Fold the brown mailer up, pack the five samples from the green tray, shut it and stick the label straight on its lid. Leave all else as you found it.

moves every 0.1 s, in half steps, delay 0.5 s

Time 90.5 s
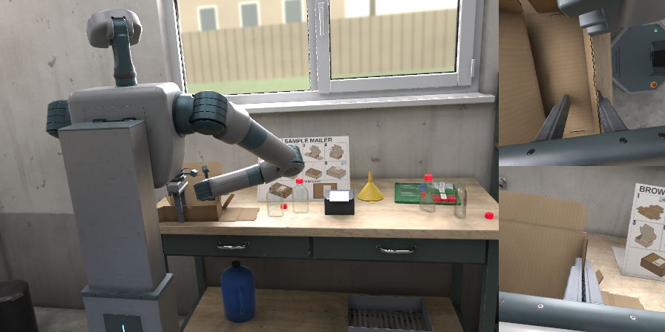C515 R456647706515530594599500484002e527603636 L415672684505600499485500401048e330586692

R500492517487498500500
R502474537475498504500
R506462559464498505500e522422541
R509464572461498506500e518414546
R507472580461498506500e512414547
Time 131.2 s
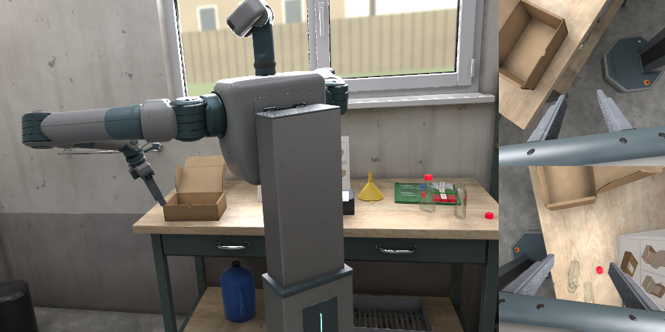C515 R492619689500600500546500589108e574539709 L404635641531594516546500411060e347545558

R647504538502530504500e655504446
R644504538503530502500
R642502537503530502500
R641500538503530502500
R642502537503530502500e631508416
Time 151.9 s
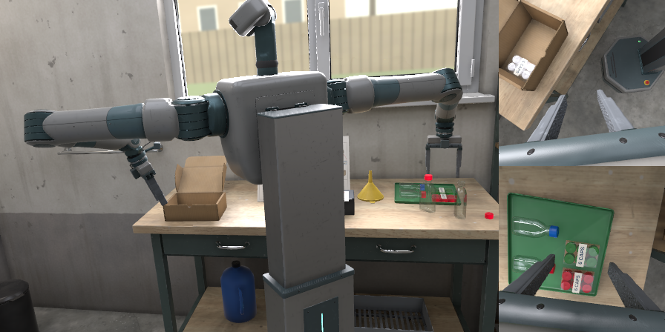C515 R698650703500600500595500470106e665545634 L405635641530594516546500411060e347545558

R498574496
R500576497500502500500
R500568497
R500558497
R500538497
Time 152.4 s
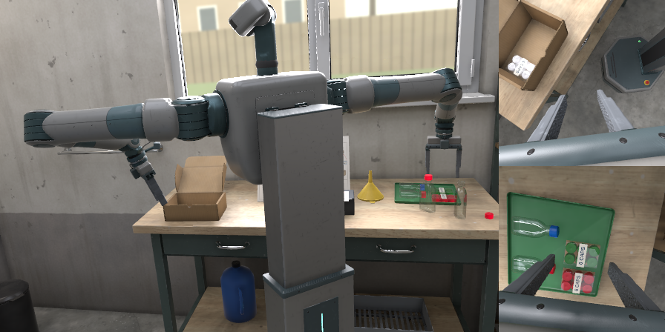C515 R697652703500600500595500470106e665545635 L405635641530594516546500411060e347545558

hold
hold
hold
hold
R500498497500500500474
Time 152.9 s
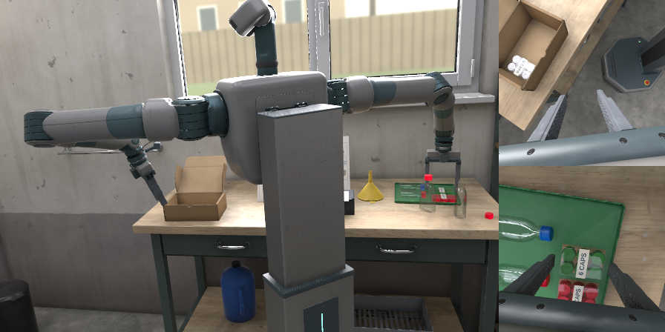C515 R697668703499600500595500469106e660549646 L405635641530594516546500411060e347545558

hold
hold
hold
R497492498
R497462498
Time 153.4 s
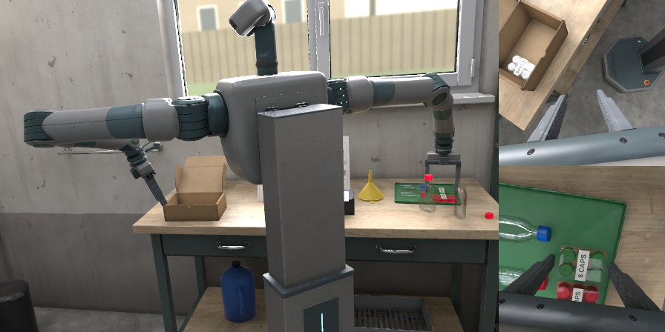C515 R697669703500600500595500469105e660549647 L405635641530594516546500411060e347545558

R497428498
R495392496
R487372498502498501500
R462372501502492501500
R431384506500486500500
R397408510500480500500
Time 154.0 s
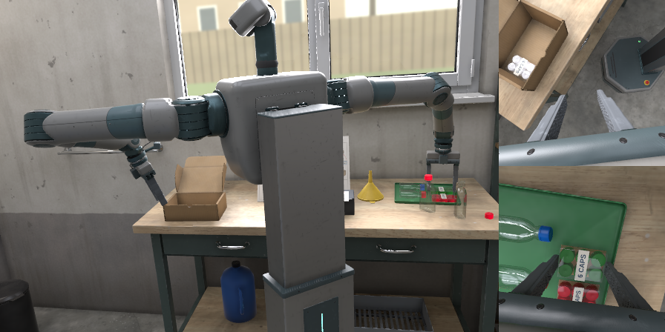C515 R697665703500600499595500469091e661548643 L405635641530594516546500411060e347545558

R376430512500478500500
R363448512500476500500
R358456513500474500500
R356460512499474502500
R356460512499474502500
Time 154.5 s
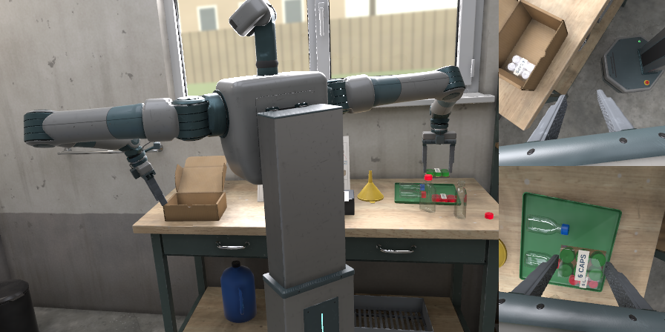C515 R688642704500600500597500475091e666541629 L405635641530594516546500411060e347545558

R354464511499474502500
R354466511500474503500
R353470510500472503500
R353472510500472503500e489518544
R352476507499472502500
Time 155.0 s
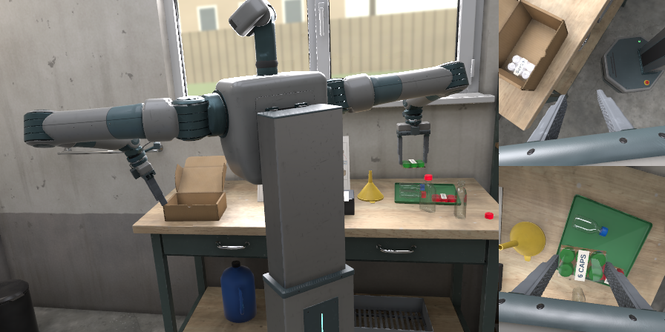C515 R663634707501600500599499490091e667538626 L405635641530594516546500411060e347545558

R352480507500472500500
R354484505500472500500
R352486504500470500500
R352488504499470502500
R350488503499470502500
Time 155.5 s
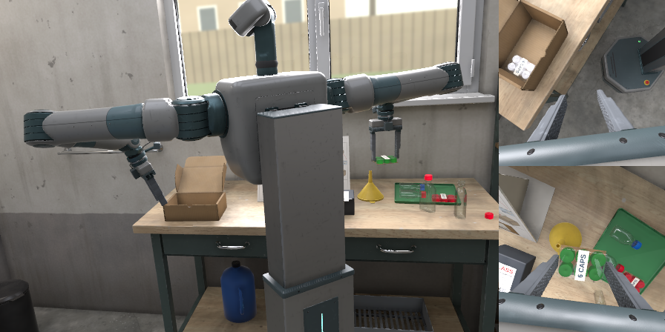C515 R632628709500600500599500510091e665540633 L405635641530594516546500411060e347545558

R352490501500472503500
R352492501502472501500
R351492498502472501500
R351494496500472500500
R353496492499472502500e417526608
